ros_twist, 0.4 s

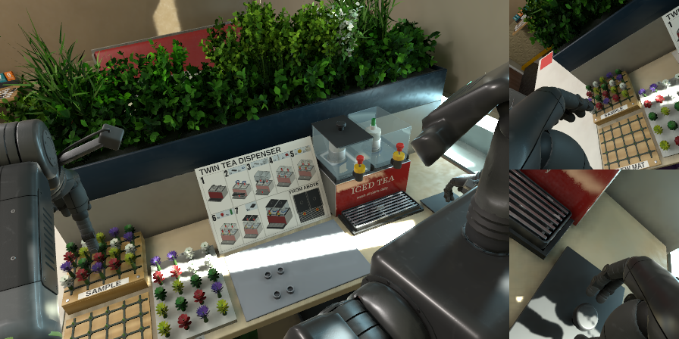R 310 -559 844, 0 0 -100, 98 -21 0, 45, tips 15 17 125, 24 77 125, 6 78 126, -10 41 66, -21 39 60. L 376 462 1314, 0 0 -100, -100 0 0, 96, tips 15 12 123, 21 -106 124, 4 -106 125, -13 -107 122, -28 -104 102. Base. Camera -143 393 1670, 74 -36 -56, -51 -85 -13

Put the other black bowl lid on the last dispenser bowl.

right_twist: {linear: {x: -0.001, y: 0.000, z: -0.003}, angular: {x: 0.00, y: 0.00, z: 0.00}}
right_gripper: {position: 0.041}
right_thumb: {thumb_x: 0.000, thumb_y: 0.011, thumb_z: 0.000}
right_index: {index_x: 0.000, index_y: -0.008, index_z: 0.000}
right_middle: {middle_x: 0.000, middle_y: -0.010, middle_z: 0.000}
right_ring: {ring_x: 0.000, ring_y: 0.000, ring_z: 0.000}
right_little: {little_x: 0.000, little_y: 0.000, little_z: 0.000}
left_twist: {linear: {x: -0.001, y: 0.000, z: 0.000}, angular: {x: 0.00, y: 0.00, z: 0.00}}
left_gripper: {position: 0.096}
left_thumb: {thumb_x: 0.000, thumb_y: 0.000, thumb_z: 0.000}
left_index: {index_x: 0.000, index_y: 0.000, index_z: 0.000}
left_middle: {middle_x: 0.000, middle_y: 0.000, middle_z: 0.000}
left_ring: {ring_x: 0.000, ring_y: 0.000, ring_z: 0.000}
left_little: {little_x: 0.000, little_y: 0.000, little_z: 0.000}
cmd_vel: {linear: {x: 0.000, y: 0.000}, angular: {z: 0.000}}
